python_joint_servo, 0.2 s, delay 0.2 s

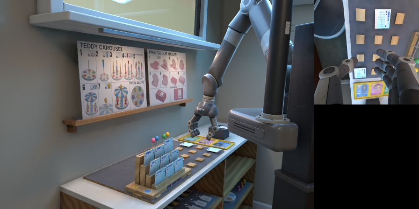R joints 10 33 18 123 -20 24 -27, 527 68 135, 9 9 -99, 77 62 13, 50, tips 0 -38 176, 30 36 178, 0 36 178, -30 36 178. Torso joints 802. Base. Camera -671 697 478, 94 -30 -14, -30 -95 3
arm.servo_j([0.171, 0.574, 0.306, 2.139, -0.355, 0.414, -0.472])
arm.gripper.move(0.050)
arm.move_thumb(0.000, -0.038, 0.176)
arm.move_index(0.030, 0.036, 0.178)
arm.move_middle(0.000, 0.036, 0.178)
arm.move_ring(-0.030, 0.036, 0.178)
torso.move(0.802)
base.move(0.000, 0.000, 0.000)

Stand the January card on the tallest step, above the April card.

arm.servo_j([0.345, 0.717, 0.317, 1.983, -0.386, 0.430, -0.643])
arm.move_thumb(0.000, -0.037, 0.176)
